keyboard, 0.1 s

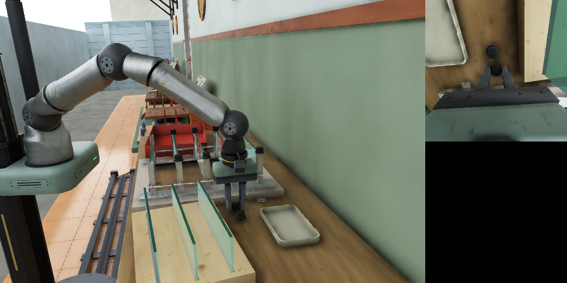R 46 425 781, 0 100 0, -99 0 -17, 25. Base. Camera 1253, -1 30 95, 100 4 0

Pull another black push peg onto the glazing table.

> z11
